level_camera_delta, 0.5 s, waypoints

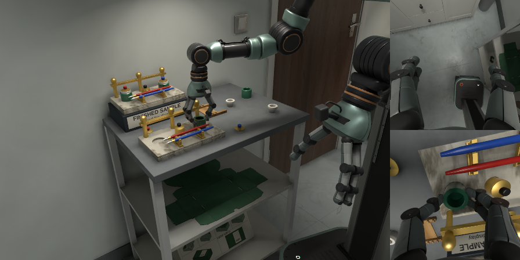R -11 477 1002, -3 100 -4, -91 -5 -42, 37, tips 0 -28 145, 12 26 146, -12 27 146. L 218 362 482, -40 91 -12, -30 0 96, 126, tips 0 75 145, 12 -74 147, -12 -74 147. Base. Camera 534, -3 46 89, 100 6 0

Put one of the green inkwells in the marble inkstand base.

R499502497505500499485t500516495i500488497m500487496 L500500499500500500500 B500500500
